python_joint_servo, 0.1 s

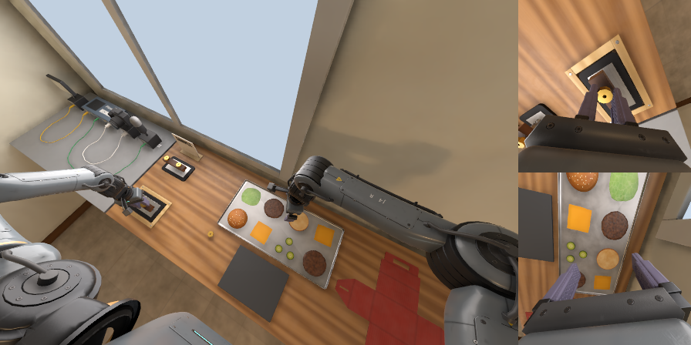R joints 88 7 -106 87 -69 -2 -120, 459 25 249, 3 7 -100, 94 34 5, 94. L joints 34 93 -93 86 -31 6 132, 188 656 97, 0 0 -100, -72 69 0, 27. Torso joints 713. Base. Camera 218 31 908, 42 23 -88, 47 -88 0
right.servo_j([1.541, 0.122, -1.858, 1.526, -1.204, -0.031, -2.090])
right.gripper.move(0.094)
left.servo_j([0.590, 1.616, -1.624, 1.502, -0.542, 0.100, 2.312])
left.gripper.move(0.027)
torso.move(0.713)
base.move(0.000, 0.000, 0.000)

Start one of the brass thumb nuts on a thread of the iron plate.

left.servo_j([0.589, 1.615, -1.624, 1.500, -0.541, 0.100, 2.313])
left.gripper.move(0.000)
